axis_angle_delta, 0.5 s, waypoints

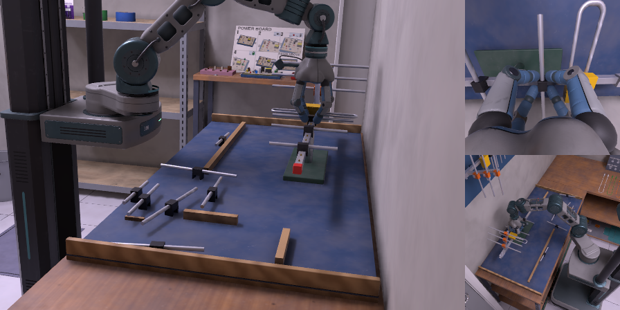R 636 24 136, 0 0 -100, 73 68 0, 26, tips 0 -21 157, 20 0 157, 0 24 157, -23 0 158. Base. Camera 696 -1388 445, -18 94 -29, 98 20 3

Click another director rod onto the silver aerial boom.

position: 0.1 0.0 0.0; rotation: 0.38 0.83 0.41 0.1; gripper: 4.5; thumb: 0.0 -1.1 0.1; index: 1.2 0.0 0.1; middle: 0.0 0.8 0.1; ring: -0.8 0.0 0.0
base: 0.0 0.0 0.0
